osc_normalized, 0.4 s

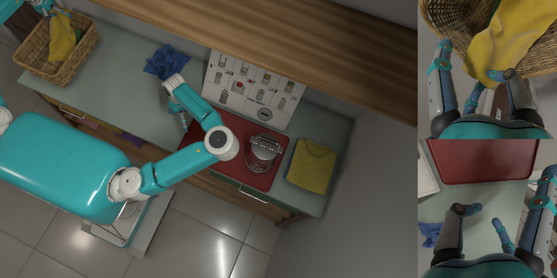R 414 -245 148, 1 -1 -100, -64 77 -1, 29, tips 0 -21 123, 96 0 109, 0 21 123, -96 0 109. L 623 490 184, 34 1 -94, -94 -9 -34, 0, tips 0 7 120, 76 0 122, 0 -3 120, -76 0 122. Base. Camera -44 -583 1330, 31 14 -94, 40 -92 0

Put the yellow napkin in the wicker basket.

[0.000, 0.000, 0.000, 0.000, 0.000, 0.000, 0.55, 0.000, 0.000, 0.000, 0.000, 0.000, 0.000, 0.000, 0.000, 0.000, 0.000, 0.000, 0.000, 0.105, -0.033, -0.095, -0.029, -0.031, 0.075, 1.00, 0.000, 0.000, 0.000, 0.000, 0.000, 0.000, 0.000, 0.000, 0.000, 0.000, 0.000, 0.000, 0.000, 0.000, 0.000]
